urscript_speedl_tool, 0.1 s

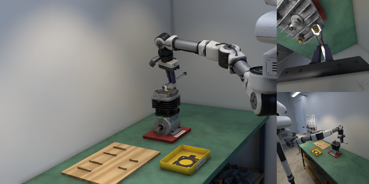R 151 416 1840, 19 95 23, -57 -8 81, 13. Base. Camera 680, -1 25 97, 100 6 0

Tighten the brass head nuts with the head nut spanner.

speedl(in_tool([-0.002, -0.025, -0.002, 0.14, -0.01, 0.45]), a=5)
rq_move(255)
set_base([0.000, 0.000, 0.00])
